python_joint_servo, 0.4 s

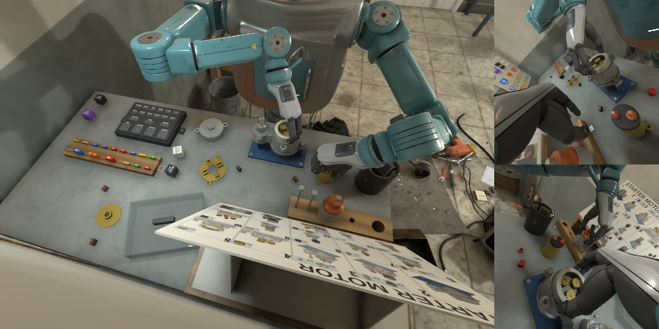R joints 111 11 -86 128 61 -87 88, 388 60 127, -1 2 -100, 87 50 0, 65, tips 15 7 124, 24 86 125, 6 87 125. L joints 74 37 -35 97 94 -99 -40, 513 177 133, 0 1 -100, 2 100 1, 14, tips 15 -26 124, 15 -68 125, 7 -43 74. Torso joints 185. Base. Camera 847 83 668, -49 -16 -85, -26 97 -4
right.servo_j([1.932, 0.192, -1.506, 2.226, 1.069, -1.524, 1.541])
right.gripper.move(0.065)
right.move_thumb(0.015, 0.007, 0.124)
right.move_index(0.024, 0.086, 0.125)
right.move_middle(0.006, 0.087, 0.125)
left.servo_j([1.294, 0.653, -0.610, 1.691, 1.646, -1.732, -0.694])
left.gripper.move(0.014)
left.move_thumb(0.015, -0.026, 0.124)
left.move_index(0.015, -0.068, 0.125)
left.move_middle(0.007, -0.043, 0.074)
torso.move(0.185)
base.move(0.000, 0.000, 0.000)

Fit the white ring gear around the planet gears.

right.servo_j([1.921, 0.192, -1.518, 2.229, 1.052, -1.520, 1.545])
right.gripper.move(0.041)
right.move_thumb(0.016, 0.021, 0.124)
right.move_index(0.023, 0.078, 0.125)
right.move_middle(0.006, 0.080, 0.125)
left.move_thumb(0.016, -0.026, 0.124)
left.move_index(0.015, -0.067, 0.125)
left.move_middle(0.006, -0.044, 0.073)
